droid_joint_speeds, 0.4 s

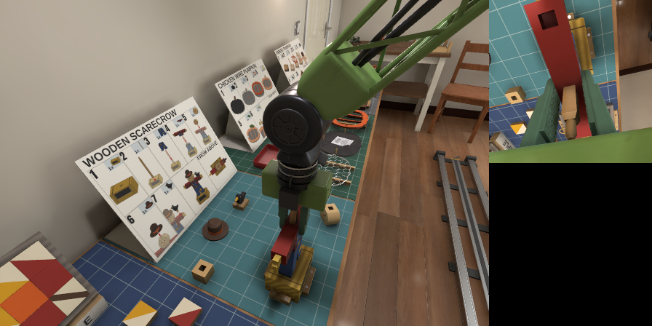R joints 3 36 104 0 40 -93, 833 -45 155, -1 0 -100, -100 -1 1, 27. Torso joints 653. Camera 739 304 555, 40 -72 -56, -89 -46 -5

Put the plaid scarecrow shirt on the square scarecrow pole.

[0.00, 0.01, 0.01, 0.00, -0.03, 0.00, 1.00, 0.000]
